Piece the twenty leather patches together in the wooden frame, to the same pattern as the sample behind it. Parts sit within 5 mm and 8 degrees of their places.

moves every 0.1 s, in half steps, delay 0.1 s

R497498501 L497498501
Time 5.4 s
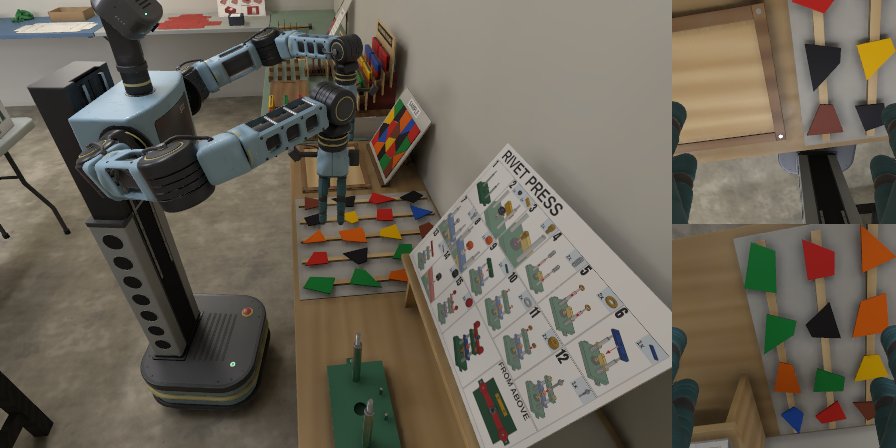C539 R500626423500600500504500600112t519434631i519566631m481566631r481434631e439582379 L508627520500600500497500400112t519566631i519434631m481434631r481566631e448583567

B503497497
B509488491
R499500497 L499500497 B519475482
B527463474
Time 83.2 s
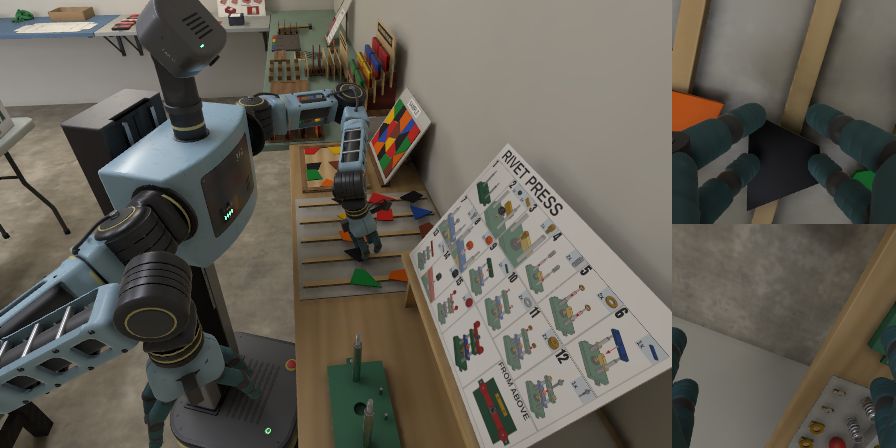C539 R458630311499600500586500550112t519434631i519566631m481566631r481434631e390609302 L522678443522597509538500407023t518521631i519482630m481476631r481524632e509606511

L518480617500460500500e433484591
L511488649500446500500
L496494667500432500500
L485498673502424501500
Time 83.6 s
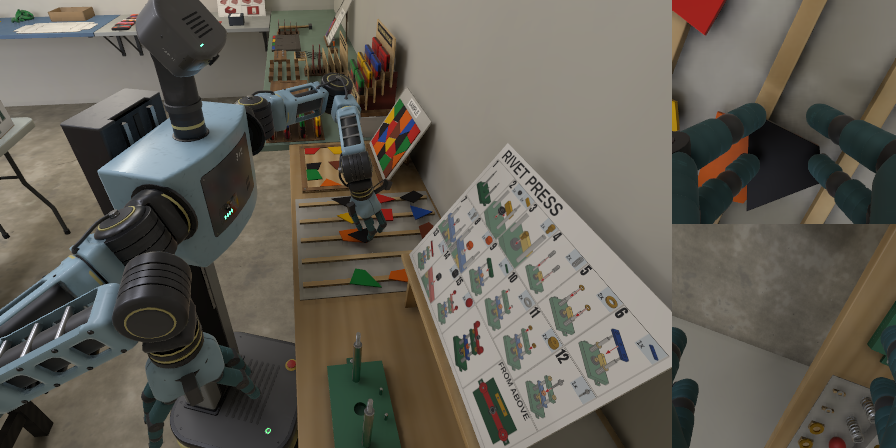C539 R458630312500600500586500550112t519434631i519566631m481566631r481434631e390609302 L525675461519597513557500418023t518521631i519482630m481476631r481524631e500604524

L474498672502416501500
L466500671502410501500
L458500669502402501500
L451500669502398501500e360504541
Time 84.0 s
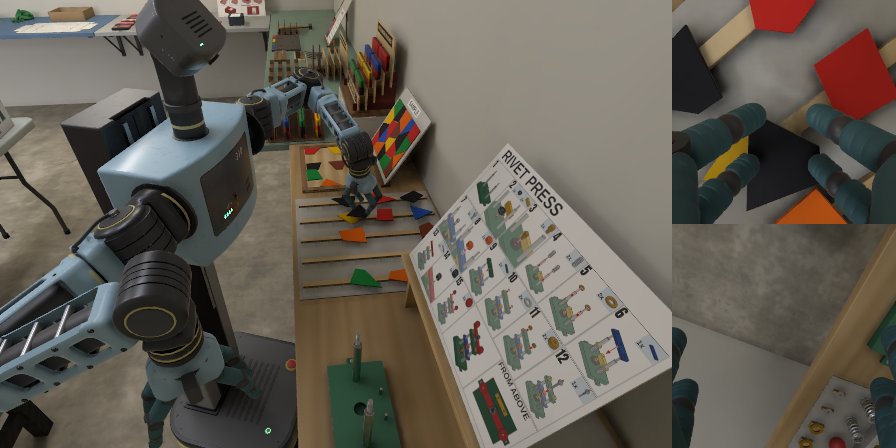C539 R458630312500600500586500550112t519434631i519566631m481566631r481434631e390608302 L522674486512597519585499447023t518521631i519482630m481476631r481524631e478604540

L448500667502396501500e363508527
L445500664502394501500e370508517
L440500659504392502500e381510506
L439500657504392502500
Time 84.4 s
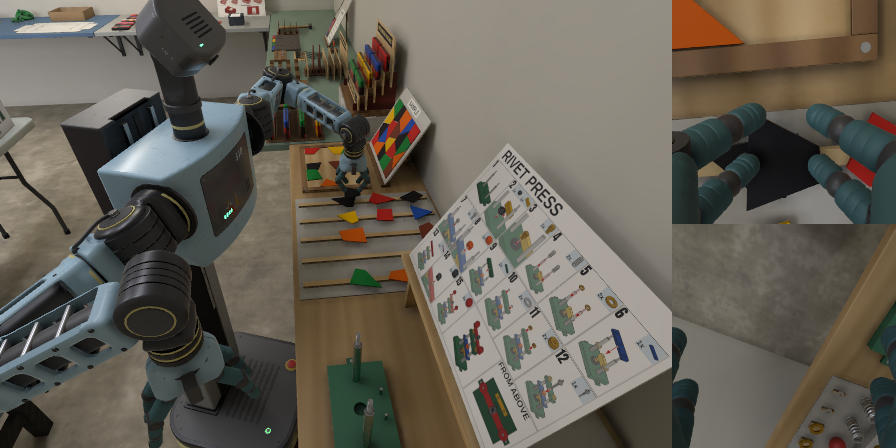C539 R458630312499600500586500550112t519434631i519566631m481566631r481434631e390609302 L513674516498597522600500510023t518521631i519482630m481476631r481524631e455605546

L438500654504392502500
L438500654502394501500
L439500652502396501500e441510489
L440500651502400501500e454508491
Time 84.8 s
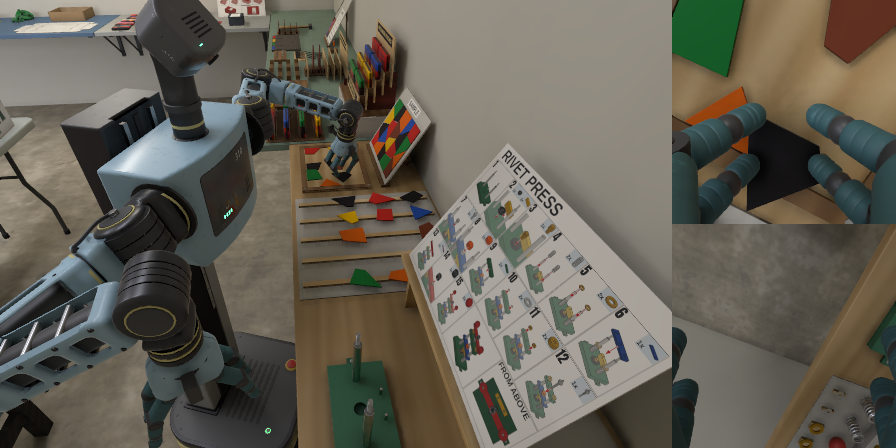C539 R458630312500600500586500550112t519434631i519566631m481566631r481434631e390608302 L503674541485597517576501565023t518521631i519482630m481476631r481524631e439606545

L441500649502406501500e466512492
L441500649502410501500e485510495
L441500649502418501500e498506499
L441502647504426502500e514502504
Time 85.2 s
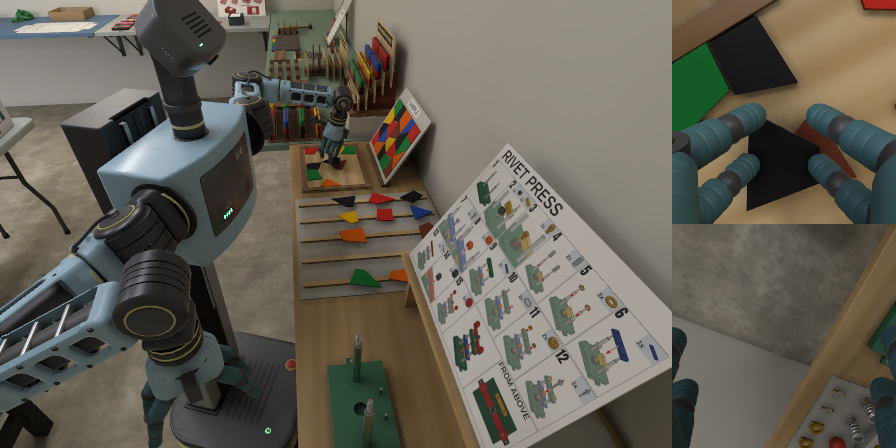C539 R458630312500600500586500550112t519434631i519566631m481566631r481434631e390609302 L493674565478597506533501594023t518521631i519482630m481476631r481524631e432608544

L447508634504438502500e524502506
L455512616504452502500e532504507
L471518581504468500500e528506506
L482520551504482500500
